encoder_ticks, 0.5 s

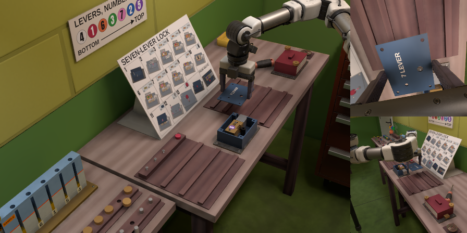R joints 50 98 -89 121 -82 87 -27, 647 75 81, 0 0 -100, -99 -13 0, 90. Torso joints 660. Base. Camera 15 1150 882, 52 -61 -59, -78 -63 -4
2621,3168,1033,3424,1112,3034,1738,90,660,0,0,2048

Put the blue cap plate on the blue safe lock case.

2492,3176,1023,3502,1113,3008,1956,80,661,0,0,2048
